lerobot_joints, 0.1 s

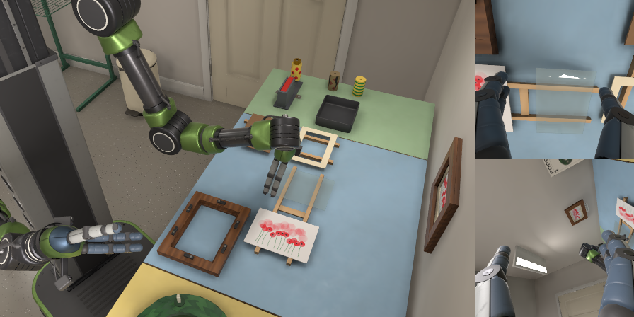R joints -1 -20 128 -44 30 -89, 498 -76 1088, 67 74 5, -30 33 -90, 126, tips 0 -79 143, 12 78 144, -12 78 144. L joints 21 14 99 -44 -110 -112, 460 447 829, -11 -3 -99, -32 95 0, 126, tips 0 79 143, 12 -78 144, -12 -78 144. Torso joints 565. Base. Camera 957 -265 1722, -49 52 -69, 73 68 0
{"right_j1.pos": -0.6, "right_j2.pos": -19.8, "right_j3.pos": 128.4, "right_j4.pos": -44.3, "right_j5.pos": 29.7, "right_j6.pos": -89.2, "right_grip.pos": 100, "right_thumb_x.pos": 0.0, "right_thumb_y.pos": -79.5, "right_thumb_z.pos": 143.2, "right_index_x.pos": 11.5, "right_index_y.pos": 78.0, "right_index_z.pos": 144.3, "right_middle_x.pos": -11.5, "right_middle_y.pos": 78.0, "right_middle_z.pos": 144.3, "left_j1.pos": 21.3, "left_j2.pos": 13.9, "left_j3.pos": 99.2, "left_j4.pos": -43.9, "left_j5.pos": -110.4, "left_j6.pos": -112.2, "left_grip.pos": 100, "left_thumb_x.pos": 0.0, "left_thumb_y.pos": 79.0, "left_thumb_z.pos": 142.8, "left_index_x.pos": 11.5, "left_index_y.pos": -77.9, "left_index_z.pos": 144.5, "left_middle_x.pos": -11.5, "left_middle_y.pos": -77.9, "left_middle_z.pos": 144.5, "t1.pos": 564.6, "forward.pos": 0.0, "left.pos": 0.0, "turn_left.pos": 0.0}

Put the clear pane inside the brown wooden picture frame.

{"right_j1.pos": -7.7, "right_j2.pos": -21.0, "right_j3.pos": 126.6, "right_j4.pos": -34.4, "right_j5.pos": 18.7, "right_j6.pos": -97.7, "right_grip.pos": 100, "right_thumb_x.pos": 0.0, "right_thumb_y.pos": -79.4, "right_thumb_z.pos": 143.3, "right_index_x.pos": 11.5, "right_index_y.pos": 77.7, "right_index_z.pos": 144.9, "right_middle_x.pos": -11.5, "right_middle_y.pos": 77.7, "right_middle_z.pos": 144.9, "left_j1.pos": 23.6, "left_j2.pos": 24.4, "left_j3.pos": 80.8, "left_j4.pos": -42.7, "left_j5.pos": -106.4, "left_j6.pos": -108.7, "left_grip.pos": 100, "left_thumb_x.pos": 0.0, "left_thumb_y.pos": 79.1, "left_thumb_z.pos": 142.7, "left_index_x.pos": 11.5, "left_index_y.pos": -78.0, "left_index_z.pos": 144.4, "left_middle_x.pos": -11.5, "left_middle_y.pos": -78.0, "left_middle_z.pos": 144.4, "t1.pos": 564.6, "forward.pos": 0.0, "left.pos": 0.0, "turn_left.pos": 0.0}
